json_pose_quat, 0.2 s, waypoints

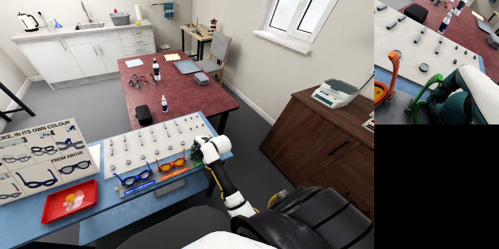R 433 -245 48, 6 18 -98, 100 -8 5, 0, tips 15 43 123, 23 49 125, 6 49 124, -10 43 56, -22 41 51. Base. Head -23 47. Camera 63 -35 714, 63 -26 -73, -39 -92 0
{"arm": {"position": [0.433, -0.245, 0.048], "rotation": [0.047, -0.729, -0.677, -0.086], "gripper": 0.000, "thumb": [0.015, 0.043, 0.123], "index": [0.023, 0.049, 0.125], "middle": [0.006, 0.049, 0.124], "ring": [-0.010, 0.043, 0.056], "little": [-0.022, 0.041, 0.051]}, "base": [0.000, 0.000, 0.000], "head": [-0.400, 0.822]}

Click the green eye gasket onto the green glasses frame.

{"arm": {"position": [0.433, -0.245, 0.050], "rotation": [0.049, -0.711, -0.699, -0.068], "thumb": [0.017, 0.060, 0.116], "index": [0.021, 0.041, 0.122], "middle": [0.005, 0.041, 0.120], "ring": [-0.010, 0.042, 0.056], "little": [-0.021, 0.041, 0.052]}}
